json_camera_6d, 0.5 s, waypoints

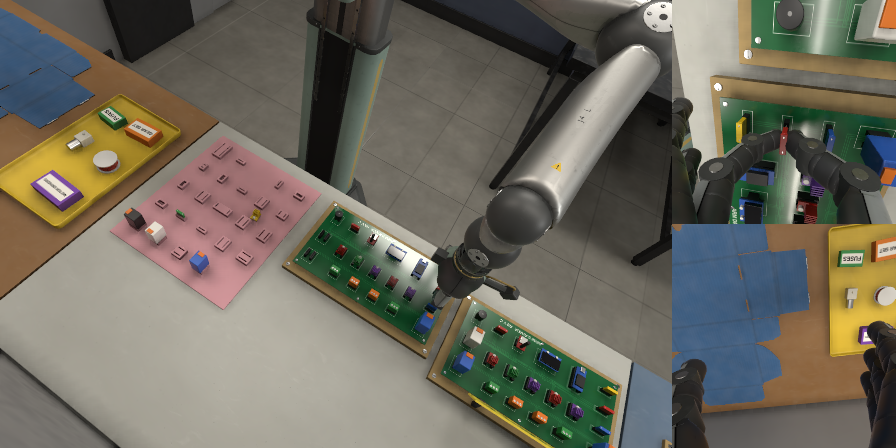R -668 -460 659, -13 53 84, 82 54 -21, 126, tips 0 -75 145, 23 74 147, 0 74 147, -23 74 147. L 205 128 764, -7 44 89, -53 75 -41, 0, tips 0 8 144, 23 -79 145, 0 -7 147, -23 -78 145. Base. Camera 728, 13 -53 -84
{"right": {"position": [-0.668, -0.460, 0.659], "rotation": [0.562, -0.656, 0.503, 0.816, 0.537, -0.212], "gripper": 0.126, "thumb": [0.000, -0.075, 0.145], "index": [0.023, 0.074, 0.147], "middle": [0.000, 0.074, 0.147], "ring": [-0.023, 0.074, 0.147]}, "left": {"position": [0.205, 0.128, 0.764], "rotation": [0.847, 0.500, -0.181, -0.527, 0.745, -0.408], "gripper": 0.000, "thumb": [0.000, 0.008, 0.144], "index": [0.023, -0.079, 0.145], "middle": [0.000, -0.007, 0.147], "ring": [-0.023, -0.078, 0.145]}, "base": [0.000, 0.000, 0.000]}

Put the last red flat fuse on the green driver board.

{"right": {"position": [-0.668, -0.461, 0.659], "rotation": [0.562, -0.656, 0.504, 0.816, 0.537, -0.213], "gripper": 0.126, "thumb": [0.000, -0.075, 0.145], "index": [0.023, 0.074, 0.147], "middle": [0.000, 0.074, 0.147], "ring": [-0.023, 0.074, 0.147]}, "left": {"position": [0.203, 0.133, 0.776], "rotation": [0.847, 0.499, -0.181, -0.527, 0.744, -0.411], "gripper": 0.000, "thumb": [0.000, -0.011, 0.134], "index": [0.023, -0.079, 0.145], "middle": [0.000, 0.026, 0.126], "ring": [-0.023, -0.079, 0.144]}, "base": [0.000, 0.000, 0.000]}
